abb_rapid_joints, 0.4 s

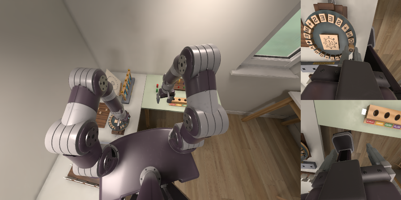R joints 4 4 40 110 0 27 -4, 358 -209 1008, 0 0 -100, 0 -100 0, 94. L joints -18 20 44 116 7 1 -18, 299 112 904, 0 0 -100, -48 -88 0, 16. Torso joints 786. Base. Camera 8 -16 1647, 50 -12 -86, -23 -97 0
T_ROB_R: MoveAbsJ [3.7,3.7,40.1,109.6,0.0,26.7,-3.8], vmax, fine, tool0;
T_ROB_R: g_MoveTo 94.0;
T_ROB_L: MoveAbsJ [-17.8,20.2,43.5,115.7,7.4,0.6,-18.0], vmax, fine, tool0;
T_ROB_L: g_MoveTo 16.0;
Set_torso [786.3];
Set_base [0.0,0.0,0.0];

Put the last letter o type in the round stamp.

T_ROB_R: MoveAbsJ [3.7,4.0,38.9,110.4,0.0,26.7,-3.8], vmax, fine, tool0;
T_ROB_L: MoveAbsJ [-17.9,19.9,49.0,111.1,6.6,-0.1,-17.2], vmax, fine, tool0;
T_ROB_L: g_MoveTo 0.0;
Set_torso [784.5];
Set_base [0.0,0.1,0.0];
